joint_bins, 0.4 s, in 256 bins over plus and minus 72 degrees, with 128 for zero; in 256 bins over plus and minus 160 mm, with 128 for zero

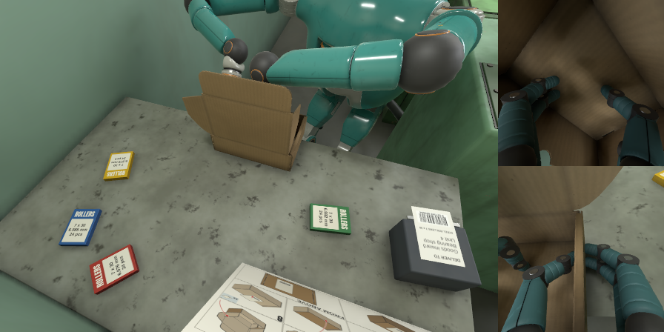R joints 88 76 -64 131 -141 58 -21, 554 -129 836, 67 32 -67, 40 -92 -4, 4, tips 0 -10 141, 12 11 144, -12 11 144. L joints 133 38 -98 96 -74 71 57, 475 -20 819, 0 0 -100, 91 -41 0, 61, tips 0 39 145, 12 -40 146, -12 -39 146. Torso joints 352. Base. Camera 853 309 1378, -39 -43 -81, -69 73 -5

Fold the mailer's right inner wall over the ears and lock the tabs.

125 132 129 126 133 117 125 1 128 128 128 128 128 128 128 127 128 128 128 128 128 128 128 128 125 128 128 128 128 128 129 128 128 128 128 128 128 128
